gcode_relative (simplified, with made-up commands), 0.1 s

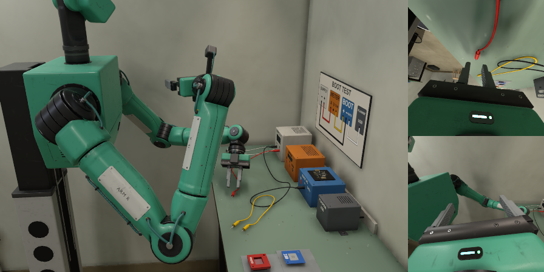R 385 -89 1319, -31 95 -7, 95 31 -1, 110. L 554 114 865, -18 -62 -77, 95 -31 3, 27. Base. Camera 364 -1129 1530, 6 94 -34, 100 -7 -2

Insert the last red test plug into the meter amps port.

T2 G91 G1 X0.3 Y-0.2 Z-6.6
